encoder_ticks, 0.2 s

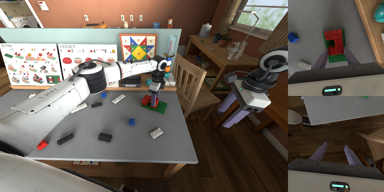R joints 106 44 -105 93 -79 86 -42, 497 -240 146, 0 0 -100, 100 -2 0, 73. L joints 85 9 -93 49 89 -84 124, 598 88 44, 0 0 -100, 99 -11 0, 62. Torso joints 321. Base. Head 17 44. Camera 148 24 514, 69 22 -69, 30 -95 0
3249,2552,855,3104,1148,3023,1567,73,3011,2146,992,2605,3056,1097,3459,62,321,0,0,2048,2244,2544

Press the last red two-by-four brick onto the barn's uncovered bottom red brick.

3250,2552,856,3103,1149,3024,1567,73,3012,2144,992,2604,3053,1093,3461,73,320,0,0,2048,2243,2544
